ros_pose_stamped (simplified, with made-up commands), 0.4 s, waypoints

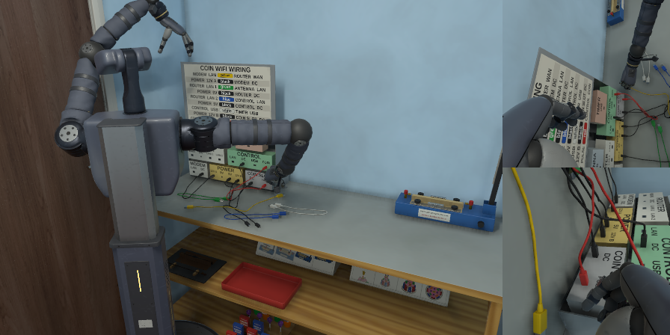R 479 -505 829, 61 -36 -71, 51 86 0, 19, tips 15 23 124, 15 71 125, 6 43 74, -10 40 66, -21 39 60. L 423 -93 1450, 15 16 -97, -13 98 15, 96, tips 15 12 123, 21 -106 124, 4 -106 125, -13 -107 122, -28 -104 102. Base. Camera -1350 -373 1599, 94 -1 -35, -2 -100 -3
right_pose: {position: {x: 0.4792, y: -0.5054, z: 0.8292}, orientation: {x: 0.244, y: 0.891, z: -0.099, w: 0.369}}
right_gripper: {position: 0.0194}
right_thumb: {thumb_x: 0.0149, thumb_y: 0.0227, thumb_z: 0.1244}
right_index: {index_x: 0.0153, index_y: 0.0712, index_z: 0.1254}
right_middle: {middle_x: 0.0061, middle_y: 0.0430, middle_z: 0.0743}
right_ring: {ring_x: -0.0097, ring_y: 0.0402, ring_z: 0.0658}
right_little: {little_x: -0.0213, little_y: 0.0386, little_z: 0.0598}
left_pose: {position: {x: 0.4230, y: -0.0933, z: 1.4502}, orientation: {x: -0.057, y: 0.992, z: 0.078, w: 0.082}}
left_gripper: {position: 0.0960}
left_thumb: {thumb_x: 0.0151, thumb_y: 0.0120, thumb_z: 0.1231}
left_index: {index_x: 0.0211, index_y: -0.1057, index_z: 0.1242}
left_middle: {middle_x: 0.0040, middle_y: -0.1062, middle_z: 0.1253}
left_ring: {ring_x: -0.0125, ring_y: -0.1069, ring_z: 0.1216}
left_little: {little_x: -0.0281, little_y: -0.1044, little_z: 0.1022}
base: {forward: 0.0000, left: 0.0000, turn_left: 0.000}

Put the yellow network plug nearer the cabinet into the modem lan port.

right_pose: {position: {x: 0.4844, y: -0.5073, z: 0.7741}, orientation: {x: 0.257, y: 0.886, z: -0.106, w: 0.370}}
right_gripper: {position: 0.0198}
right_thumb: {thumb_x: 0.0148, thumb_y: 0.0228, thumb_z: 0.1244}
right_index: {index_x: 0.0156, index_y: 0.0701, index_z: 0.1253}
right_middle: {middle_x: 0.0060, middle_y: 0.0432, middle_z: 0.0746}
right_ring: {ring_x: -0.0097, ring_y: 0.0403, ring_z: 0.0658}
right_little: {little_x: -0.0211, little_y: 0.0386, little_z: 0.0598}
left_pose: {position: {x: 0.4231, y: -0.0936, z: 1.4501}, orientation: {x: -0.057, y: 0.992, z: 0.078, w: 0.082}}
left_thumb: {thumb_x: 0.0150, thumb_y: 0.0120, thumb_z: 0.1231}
left_index: {index_x: 0.0211, index_y: -0.1056, index_z: 0.1242}
